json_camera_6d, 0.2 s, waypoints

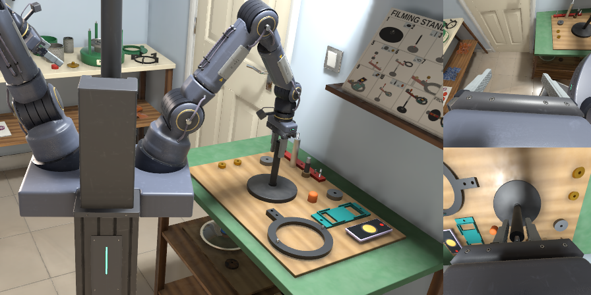R 191 13 1773, -10 89 44, -48 -43 76, 35. L -553 -307 1690, 47 38 80, 54 59 -60, 110. Base. Camera 1717, 10 -89 -44
{"right": {"position": [0.191, 0.013, 1.773], "rotation": [-0.870, 0.134, -0.475, -0.483, -0.428, 0.764], "gripper": 0.035}, "left": {"position": [-0.553, -0.307, 1.690], "rotation": [0.696, -0.715, -0.067, 0.543, 0.585, -0.602], "gripper": 0.110}, "base": [0.000, 0.000, 0.000]}

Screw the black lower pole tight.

{"right": {"position": [0.191, 0.013, 1.773], "rotation": [-0.875, 0.129, -0.467, -0.474, -0.429, 0.769], "gripper": 0.000}, "left": {"position": [-0.553, -0.307, 1.690], "rotation": [0.696, -0.715, -0.067, 0.543, 0.586, -0.602], "gripper": 0.110}, "base": [0.000, 0.000, 0.000]}
